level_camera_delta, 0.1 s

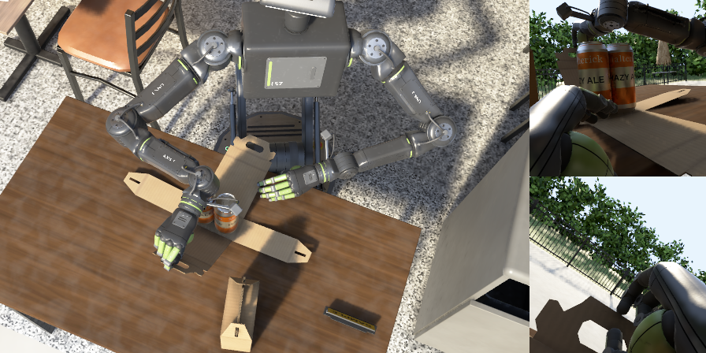R -156 1337 403, -29 69 -66, -29 -72 -63, 8, tips 17 30 107, 18 62 107, 6 45 63, -10 42 56, -22 42 51. L 95 1499 717, -82 56 8, 48 62 62, 96, tips 16 12 123, 21 -104 125, 4 -106 125, -13 -107 122, -28 -104 102. Base. Camera 1511, 5 90 44, 100 -5 0

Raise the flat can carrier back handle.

R498505497502500499492t500505498i501496498m500499500r499500501l500500500 L500500500t500500500i499498500m500500500r500500500l500500500
